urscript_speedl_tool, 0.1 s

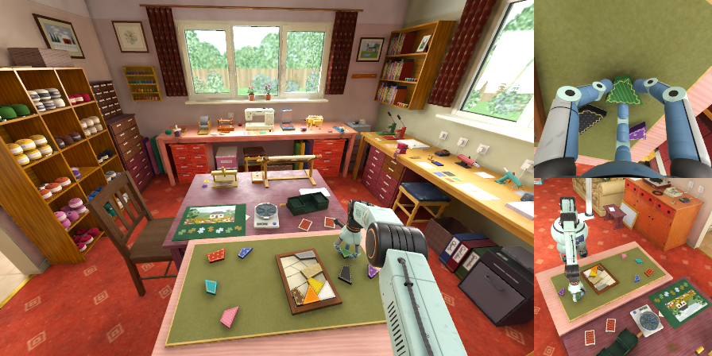R 370 755 625, 0 100 1, 100 0 -1, 35, tips 0 -25 147, 21 13 147, -23 13 147. Base. Head -6 30. Camera 794, 0 50 87, 100 0 0

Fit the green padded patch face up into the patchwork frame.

speedl(in_tool([-0.022, -0.031, -0.043, -0.08, 0.16, -0.68]), a=5)
rq_move(217)
set_thumb([0.000, 0.000, 0.000])
set_index([0.000, 0.000, 0.000])
set_middle([0.000, 0.000, 0.000])
set_base([0.000, 0.000, 0.00])
set_head([0.00, 0.00])
